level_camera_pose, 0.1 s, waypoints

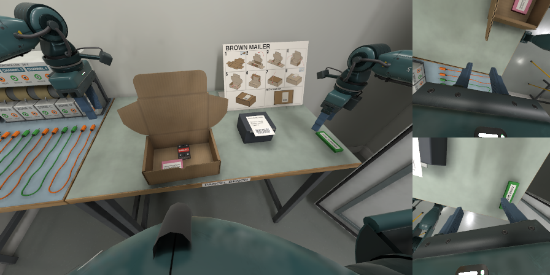R 406 353 421, -1 100 0, 80 0 60, 86. L -328 274 380, -1 100 -1, 18 -1 -98, 40. Base. Head -8 46. Camera 1333, 0 72 70, 100 0 0
R601588355499600500580500560086 L418569345499600499518499402040 B500500500 E500500

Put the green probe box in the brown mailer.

R621594360500600501597500524086 L418569345499600499518500402040 E501497
